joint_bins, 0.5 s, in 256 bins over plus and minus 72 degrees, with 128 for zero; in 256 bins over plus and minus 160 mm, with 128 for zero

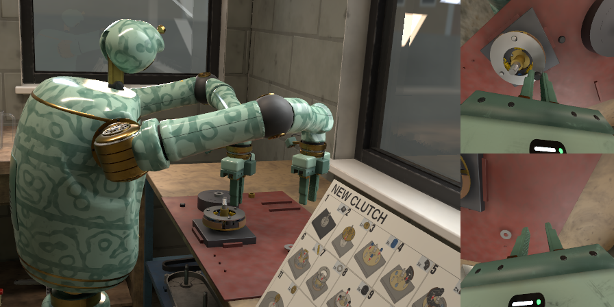R joints 120 15 -115 71 -94 93 -99, 590 -97 110, -1 0 -100, 86 51 0, 32. L joints 115 7 -100 102 130 -95 77, 412 -34 93, 0 0 -100, 70 71 0, 14. Torso joints 254. Base. Camera -57 -1375 571, 31 92 -24, 95 -30 5

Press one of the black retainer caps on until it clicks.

128 128 128 128 128 128 128 74 127 128 127 128 126 129 128 16 128 128 128 128
